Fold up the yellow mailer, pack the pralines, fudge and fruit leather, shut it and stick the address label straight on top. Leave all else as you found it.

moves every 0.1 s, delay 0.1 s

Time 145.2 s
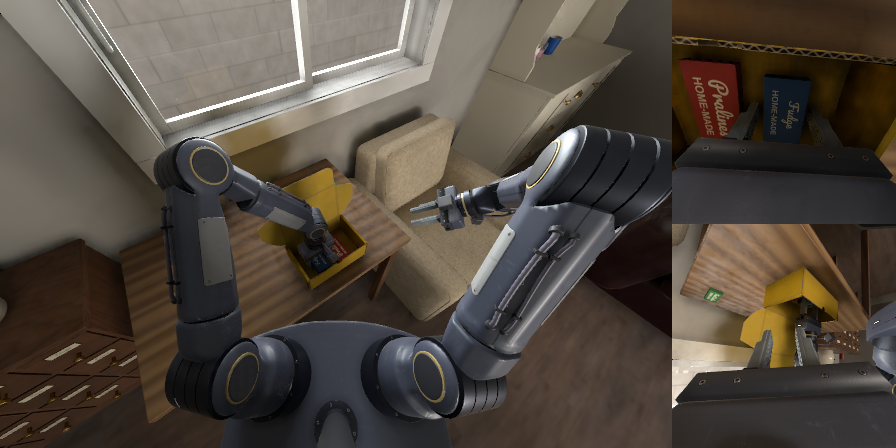C554 R560634352423562516493516402030e575542296 L488684340500600500419500441065e446562320 E500554

R524516477508476484540 L498452498
R529519472510472481540 L497444497
R529520472511472480540 L493446495499499499500
R529520472510471480540 L480457488498496495500
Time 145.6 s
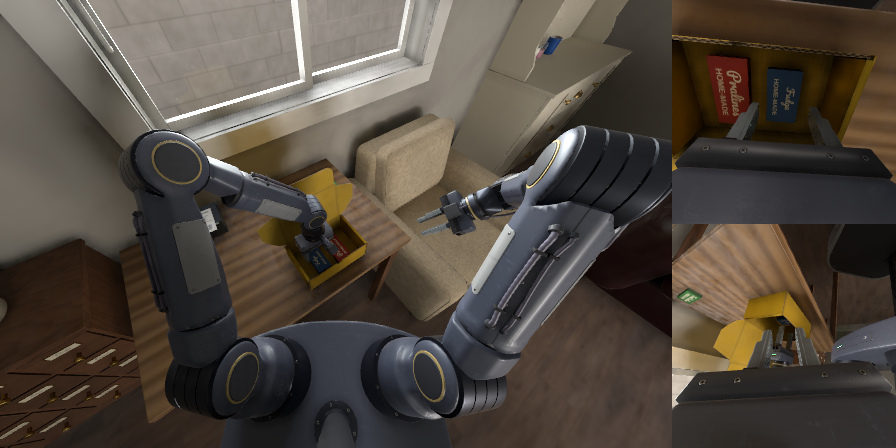C554 R571641343435576500529525408037e575541296 L487665339500600501419500441065e438550307 E500554

R529519472510471480532 L465471480498492492500
R529520472510472480500 L455483476497490490500
R529519473510472480500 L453488475496490489500
R529519473510472480500 L454490475497490489500
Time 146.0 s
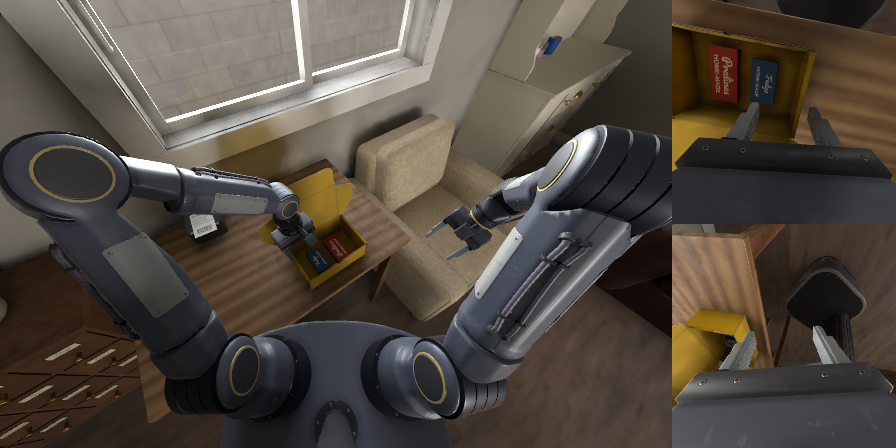C554 R584649331462592492571523434076e575538290 L472653331513599498427508432065e421542288 E500554

R529519473510472480500 L454491474497489489500
R530519473510472481500 L454491474496489489500
R528518475509474482500 L453491475496490489500
R517511484505485488500 L454491475497490490500
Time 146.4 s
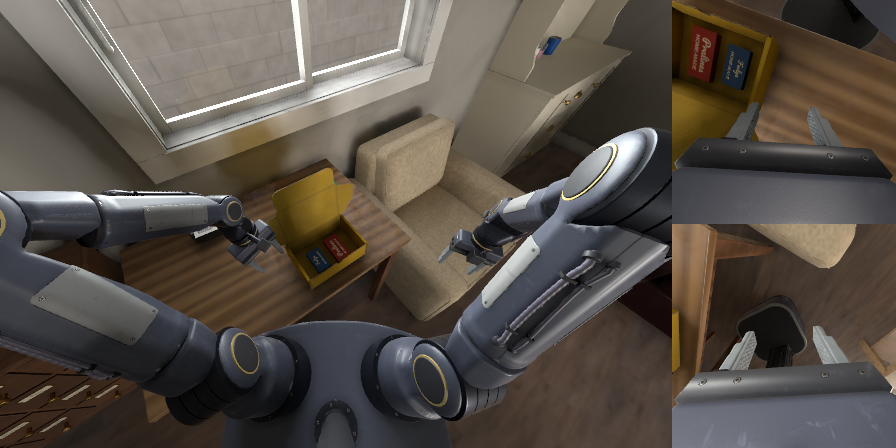C554 R597658320493600497596506473076e577535283 L452649320530595497441516420065e416538267 E500554

R505503495502495496500 L454491475497490490500
L452490475497489489500
L453490475497489489500
L453491474497490489500
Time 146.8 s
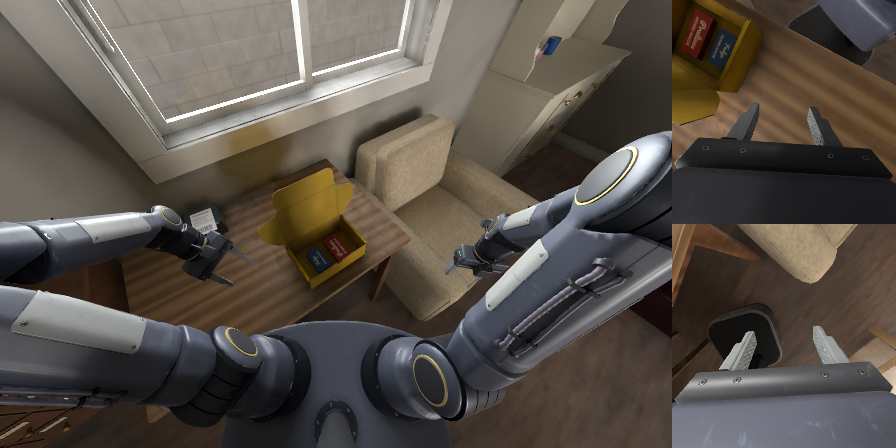C554 R600660318500600500598500482076e577535283 L432645310545589499458521412065e419535258 E500554

L452491473496490489500
L453491474496490489500
L453491474497490489500e482510500
Re496500503 L453491474497490489500e478513499
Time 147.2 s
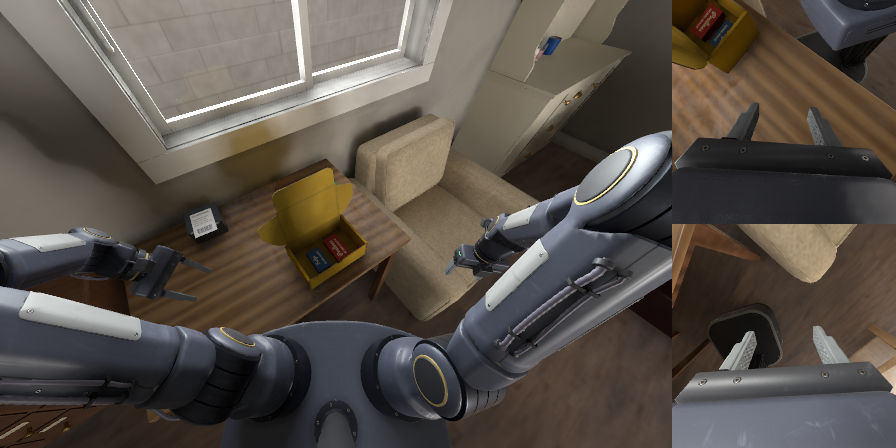C554 R600660318500600500598500482076e577535283 L411641299559580504476522405065e413538258 E500554

L453491474496489489500
L453491474496489489500
L454491475497490490500
L455490475497490490500
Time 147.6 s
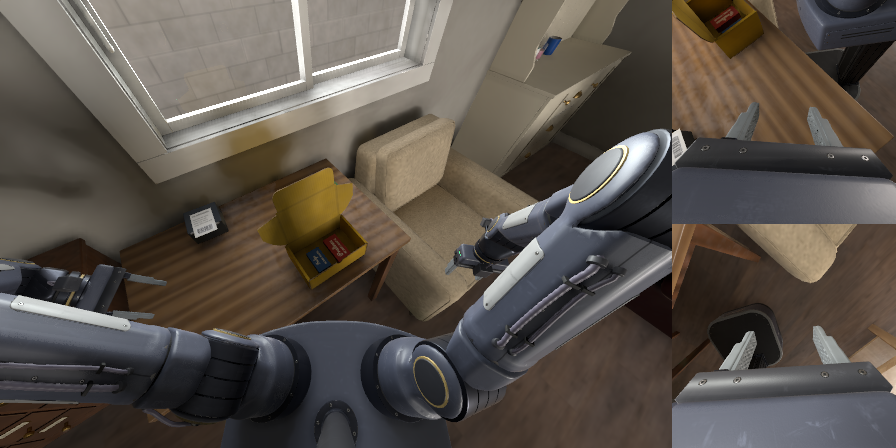C554 R600660318500600500598500482076e576535283 L391637288571570511495520402065e402546258 E500554

L456491475497490490500
L474495485498494493500
L493498495
L501499500
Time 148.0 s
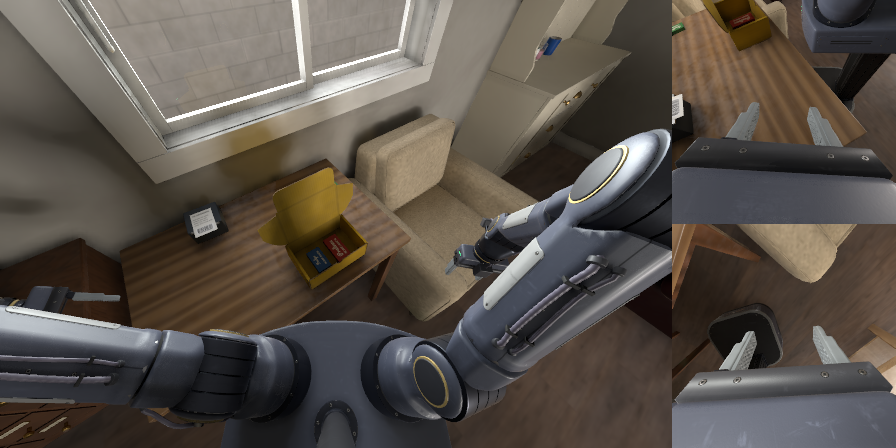C554 R600660318500600500598500482076e576535284 L377634280577561517509517402065e394553257 E500554

hold
hold
hold
L502500499
hold
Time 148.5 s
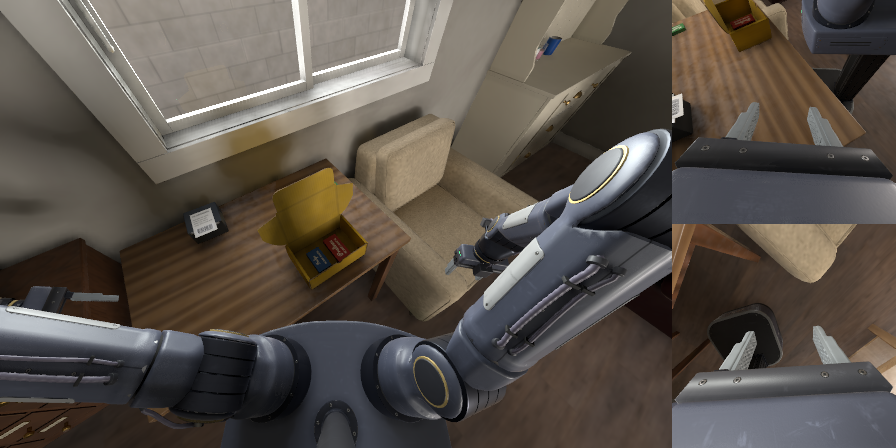C554 R600660318500600500598500482076e576535284 L377634280577561517509516402065e394553257 E500554

hold
L501499500
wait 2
B500499502
B501496509
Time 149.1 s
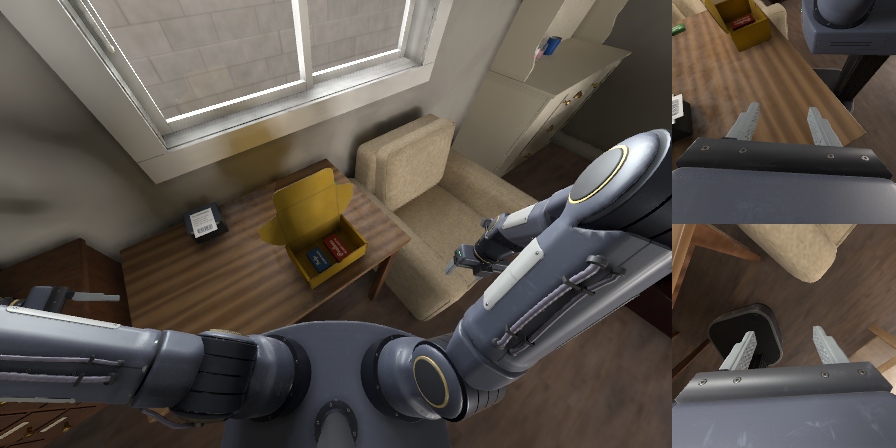C554 R600660318500600500598500482076e576535284 L377634280577561517509516402065e394553257 E500554

B501491520
B502486531
B503482540
B504477550
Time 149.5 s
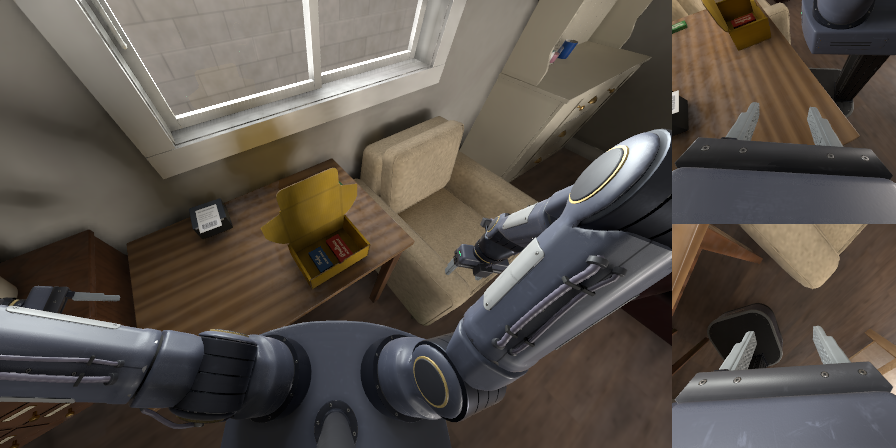C554 R600660318500600500598500482076e576535285 L377634280577561517509516402065e395553255 E500554

B505474558
B505471565
B506468571
B506466576
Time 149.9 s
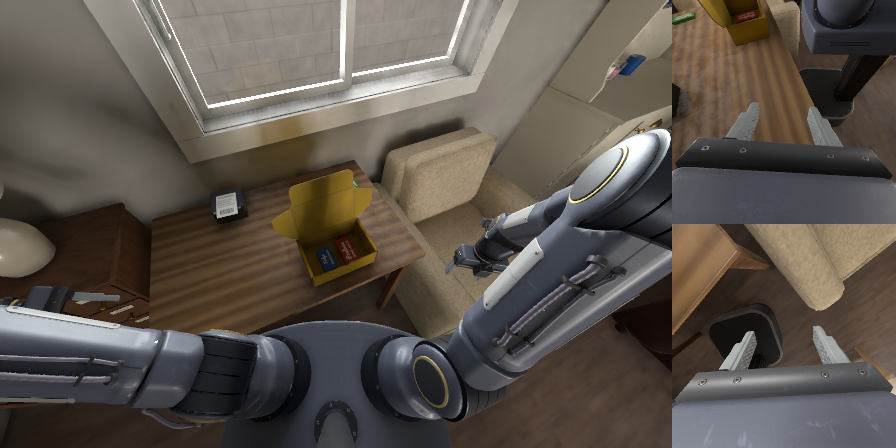C554 R600660318500600500598500482076e577535286 L377634280577561517509516402065e396553254 E500554

B507465579
B507465579
B507465580
B507465580
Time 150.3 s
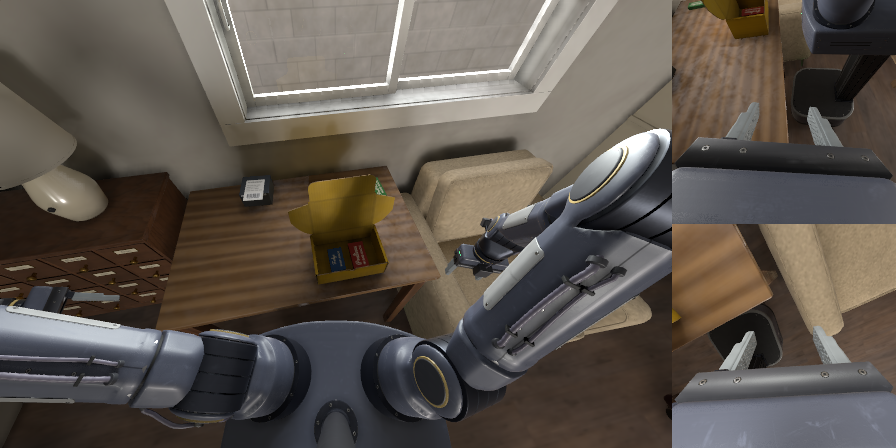C554 R600660318500600500598500482076e576535286 L377634280577561517509517402065e396553254 E500554

B507467575
B507467573
B506470566
B504473560
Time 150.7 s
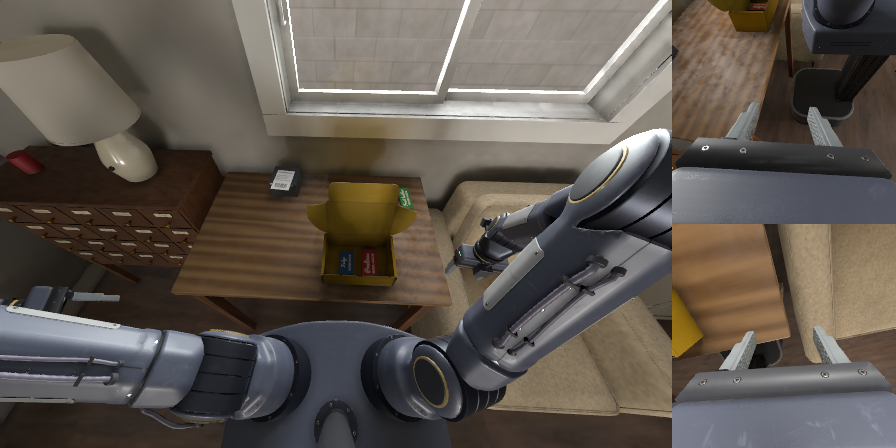C554 R600660318500600500598500482076e576535285 L377634280577561517509517402065e395553255 E500554

B504477553
B503481543
B502485533
B501490523
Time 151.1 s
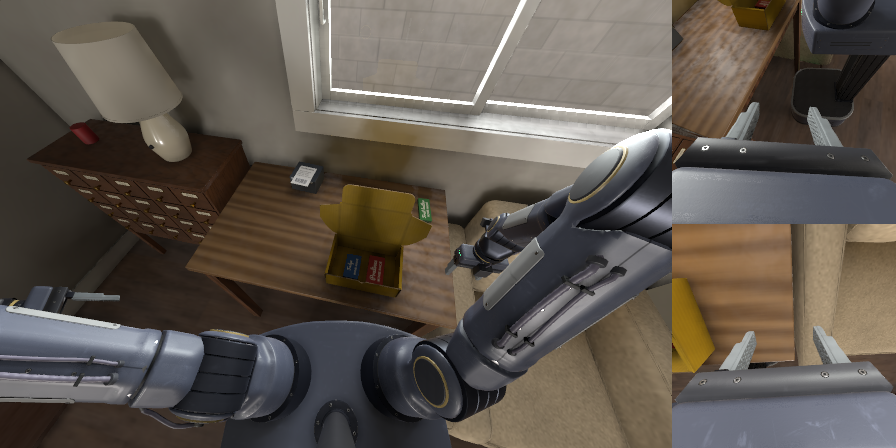C554 R600660318500600500598500482076e576535284 L377634280577561517509516402065e395553256 E500554

B501495512
hold
hold
hold
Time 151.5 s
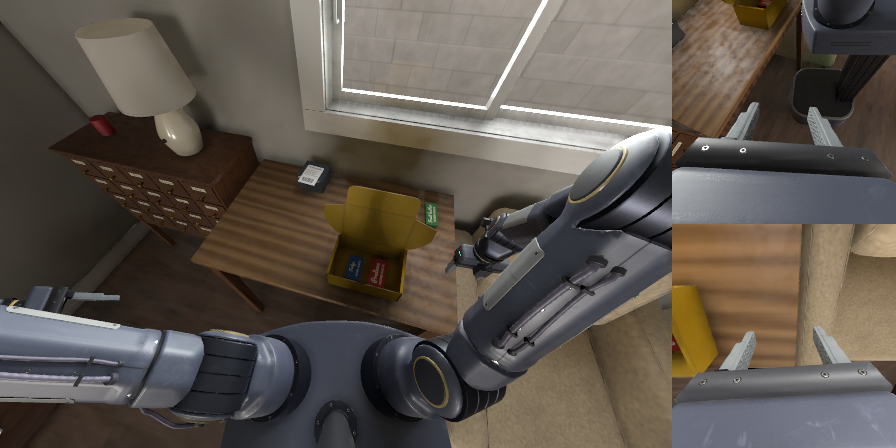C554 R600660318500600500598500482076e576535283 L377634280577561517509516402065e394553257 E500554

hold
R507496524
R512493548
R514492560
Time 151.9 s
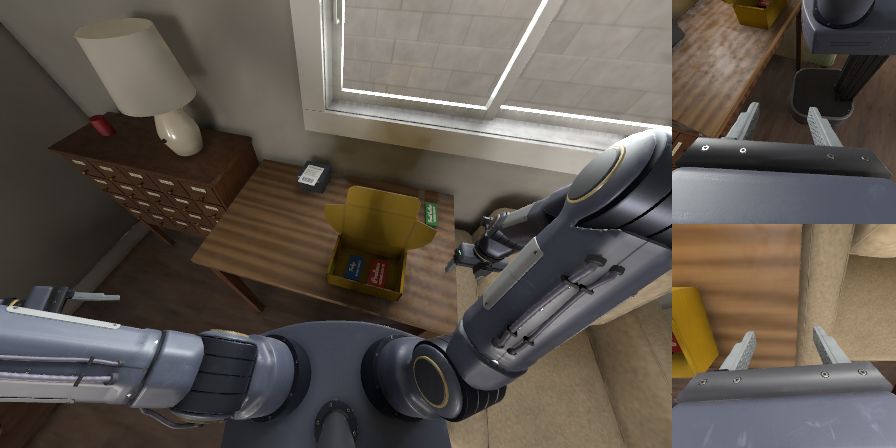C554 R601659326500600500598500482076e575538290 L377634280577561517509517402065e394553257 E500554

R514492558
R513492558
R510494558
R506497559
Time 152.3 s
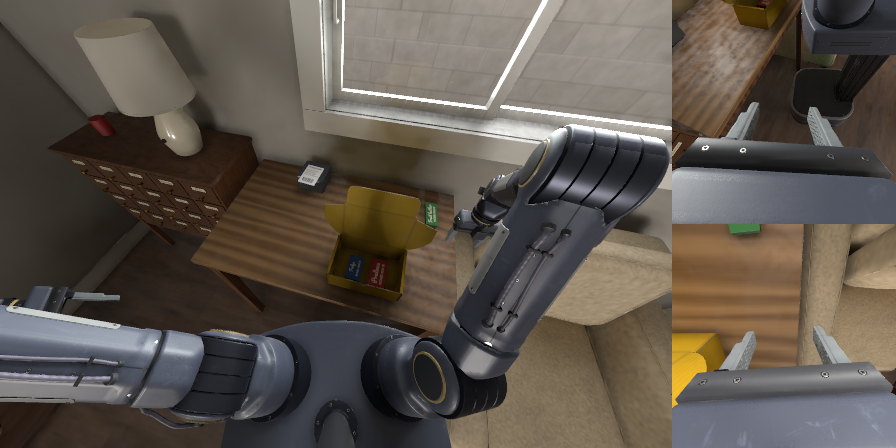C554 R606655351500600500598500482076e574546304 L377634280577561517509516402065e394553257 E500554

R501500559e494530537
R495504558
R490508558
R488510557
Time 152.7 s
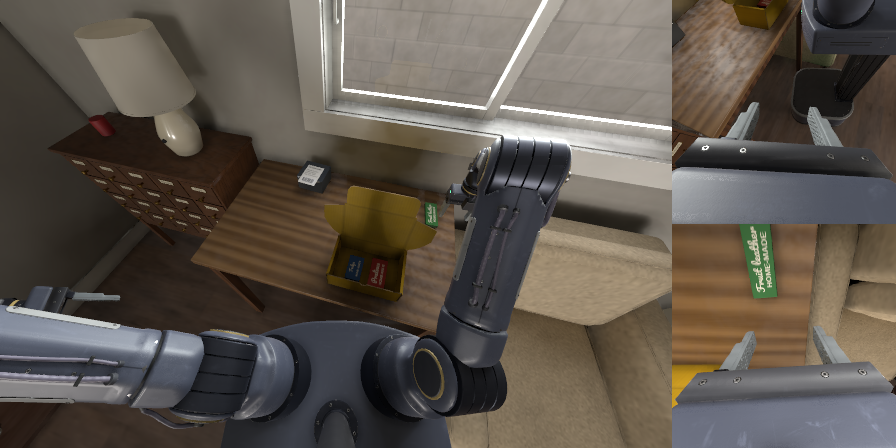C554 R605657376499600499598500482076e572561320 L377634280577561517509516402065e394553257 E500554

R488509553
R493505532
R498501512501501500500
hold
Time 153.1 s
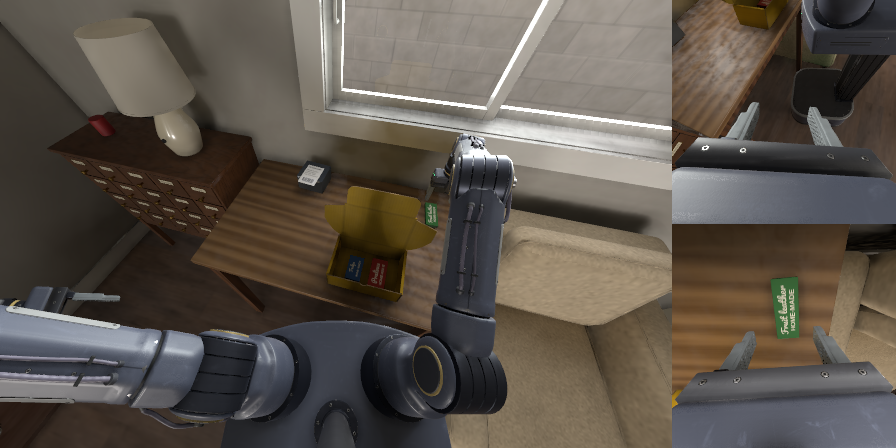C554 R601660394500600499598500482076e571573327 L377634279577561517509516402065e394553256 E500554

hold
hold
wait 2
R502499500
hold
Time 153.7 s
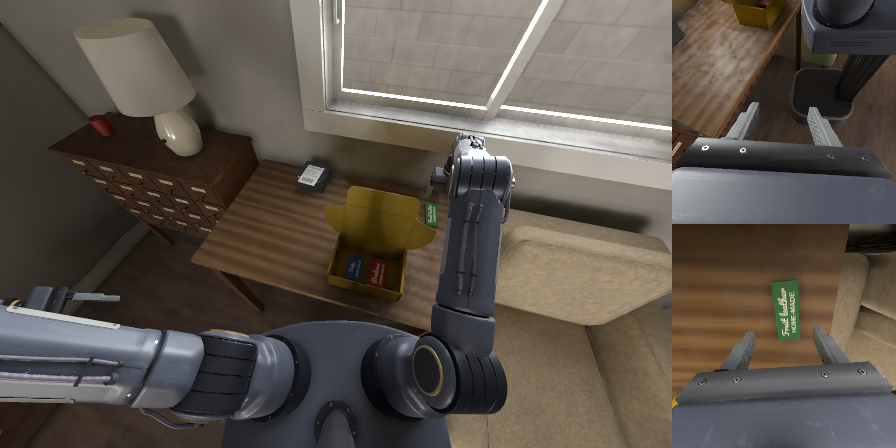C554 R601660394500600500598500481076e571573327 L377634280577561517509516402065e394553257 E500554

R501500499
hold
hold
R503523500
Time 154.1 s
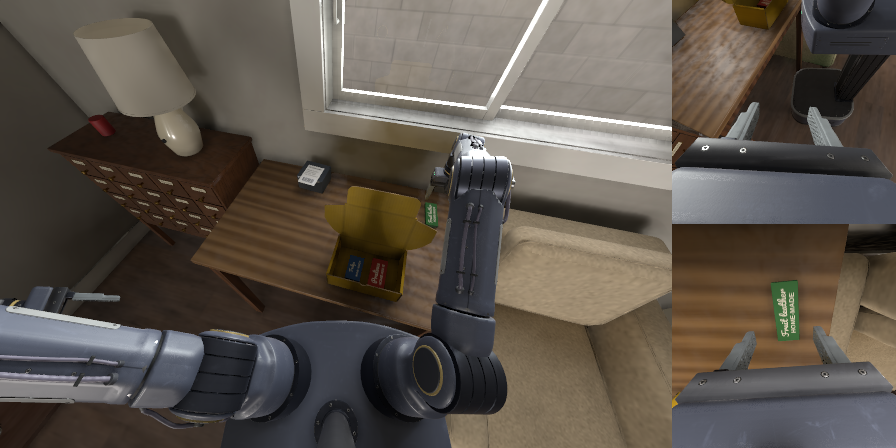C554 R601660394500600500598500481076e571573327 L377634280577561517509516402065e394553257 E500554

R506545500
R505548499500501500500
R502533500
R501526499
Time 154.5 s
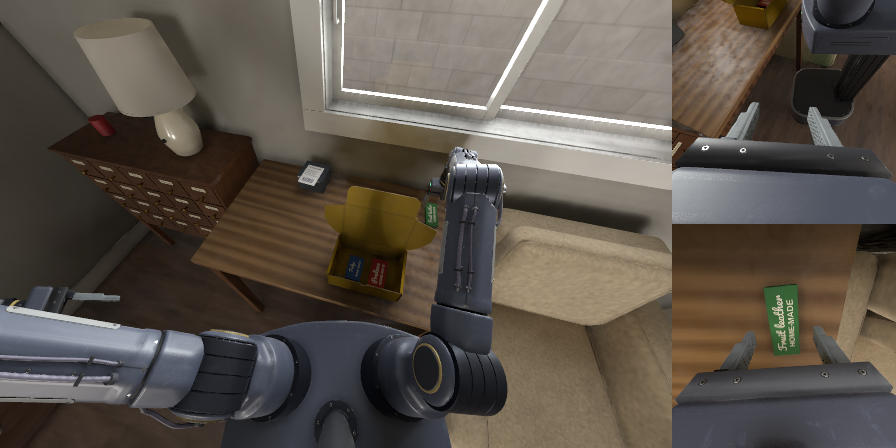C554 R602676394500600500598500480076e573583331 L377634280577561517509516402065e394553256 E500554

R501523499
R501515499
hold
hold
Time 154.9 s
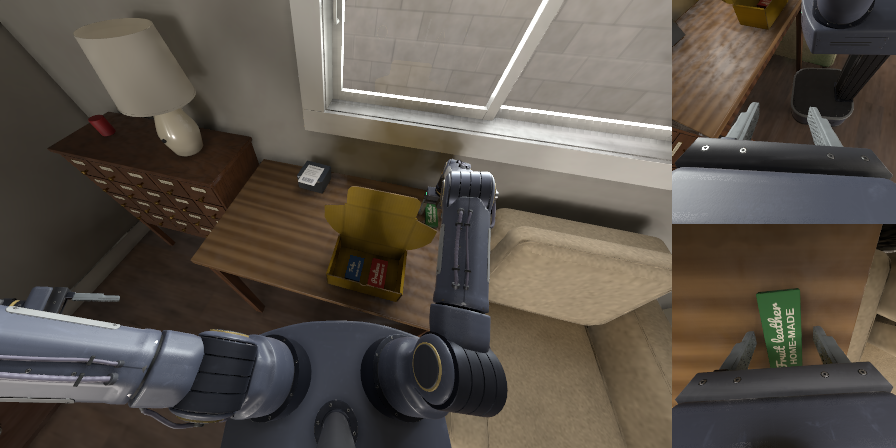C554 R603684395500600500598500480076e574587332 L377634280577561517509516402065e394553257 E500554

hold
hold
R500499500500500500497
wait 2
R501500498500500500497
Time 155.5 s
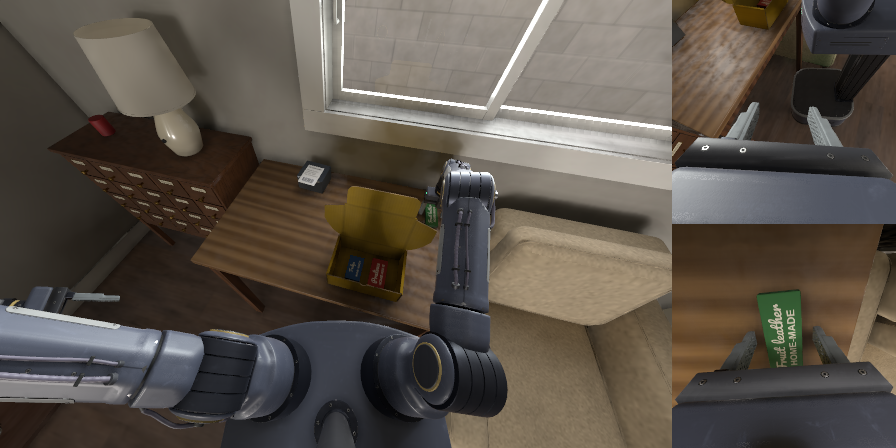C554 R603684395500600500598500480073e574587332 L377634280577561517509516402065e394553257 E500554

hold
R500499499500500500497
hold
R500499500500500500497
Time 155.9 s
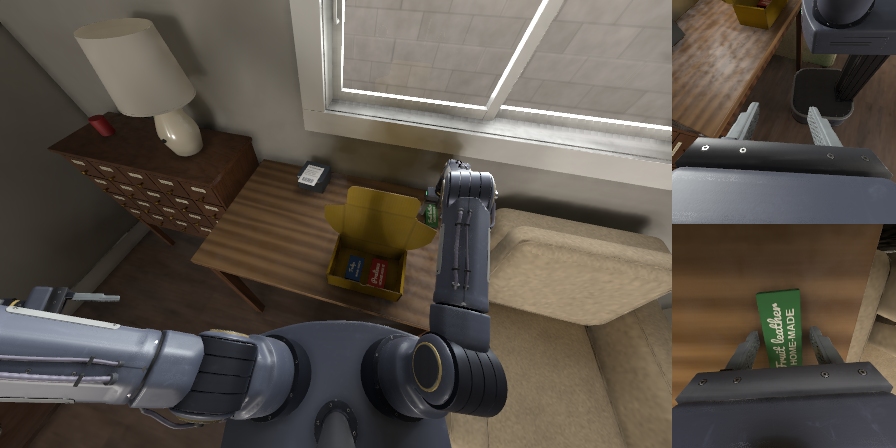C554 R603684395500600500598500480067e574587332 L377634280577561517509516402065e394553257 E500554

R501500499
R501500499500500500497
hold
R500499499500500500497
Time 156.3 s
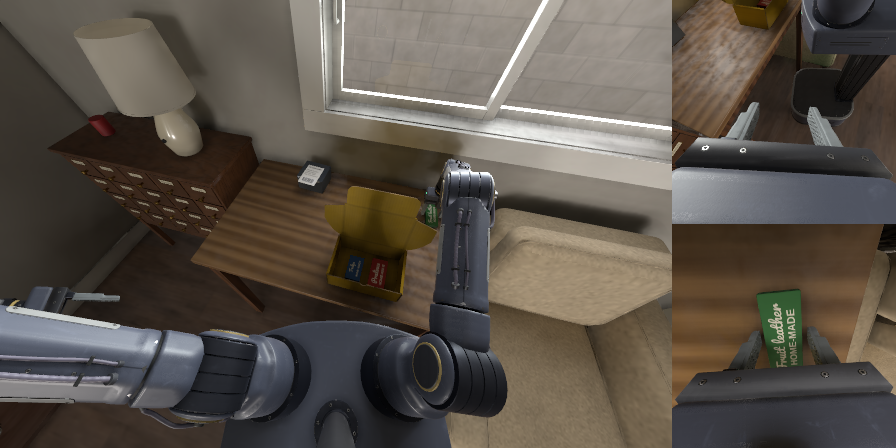C554 R603684395500600500598500480061e574587333 L377634280577561517509516402065e394553257 E500554

hold
R501499499500500500497
hold
R501500499500500500497
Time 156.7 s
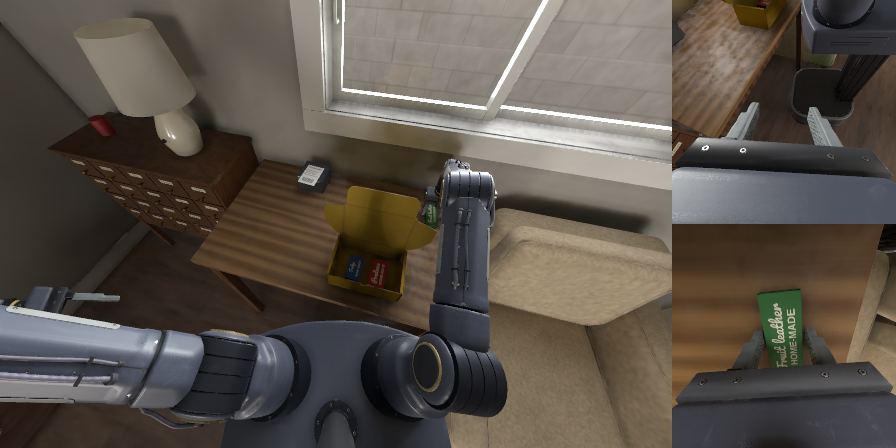C554 R603684395500600500598500480055e574587332 L377634280577561517509516402065e394553257 E500554

hold
R500500499500500500497
hold
R500499499501500500497
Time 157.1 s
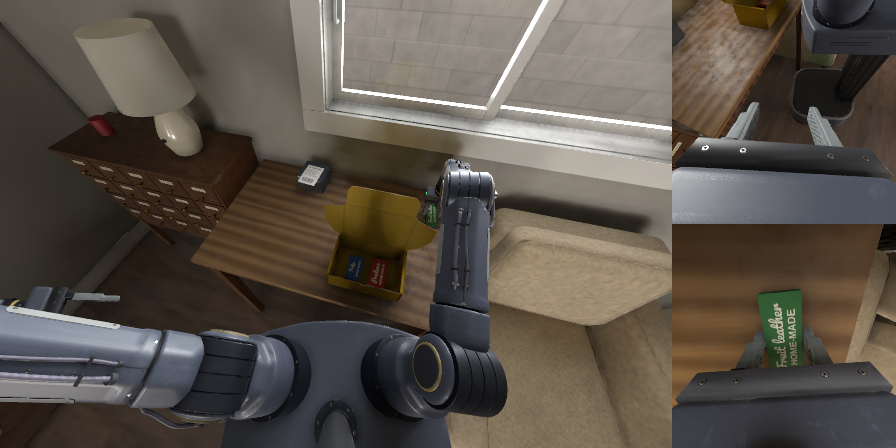C554 R603684395500600500598500480049e574587333 L377634280577561517509516402065e394553257 E500554

hold
R501499500500500501497
hold
R501500499500500500497
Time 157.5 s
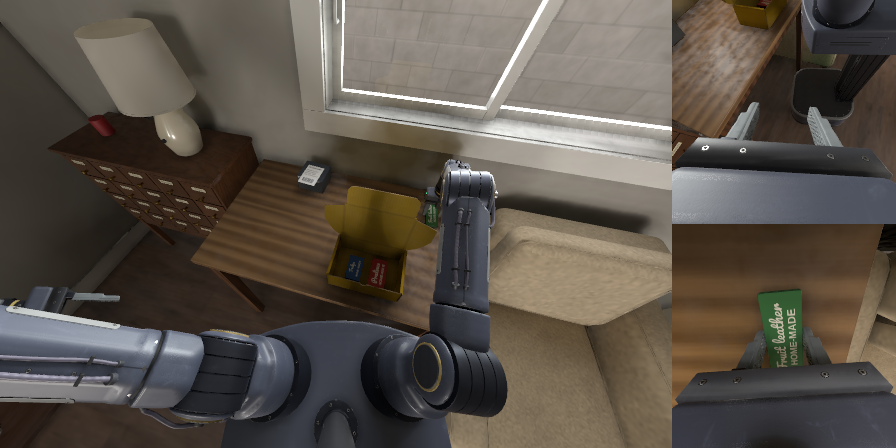C554 R603684395500600500598500480047e574587332 L377634280577561517509516402065e394553257 E500554

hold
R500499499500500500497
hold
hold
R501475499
